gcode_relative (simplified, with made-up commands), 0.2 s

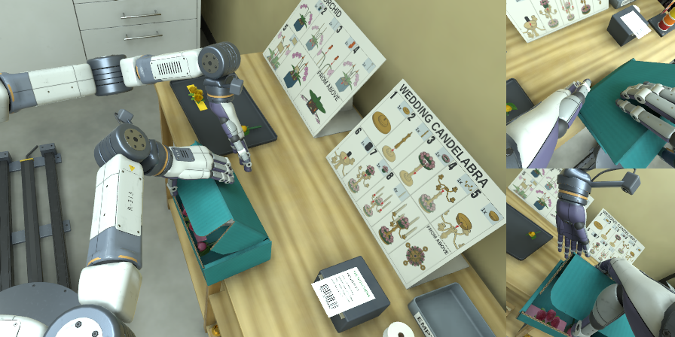R 552 80 1000, 21 6 -98, 93 28 22, 96, tips 15 -11 122, 21 101 125, 4 106 126, -13 107 122, -28 105 102. L 582 160 978, -55 -48 -68, -80 7 60, 30, tips 55 -104 74, 26 -143 97, 4 -153 102, -18 -145 97, -40 -124 84. Base. Camera 513 -462 1718, 17 61 -77, 98 -13 11

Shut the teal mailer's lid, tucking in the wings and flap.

T1 G91 G1 X0.0 Y0.0 Z0.0 A0.0 B0.0 C0.0 S84.6
T1 M100 (thumb) 1.0 -0.1 -0.2
